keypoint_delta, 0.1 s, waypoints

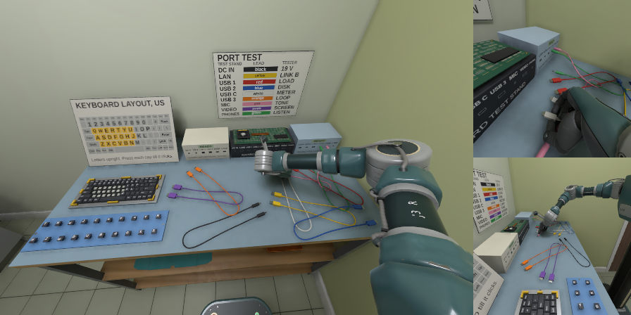R 189 570 482, -5 91 41, 99 0 12, 6, tips 17 32 106, 18 62 108, 6 43 74, -10 40 66, -21 39 59. Base. Head -4 45. Camera 569, 0 71 71, 100 0 0

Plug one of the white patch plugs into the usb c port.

R502504499505500501496501498t500502499i500500500m500500500r500500499l500500499 B500500500 E501500
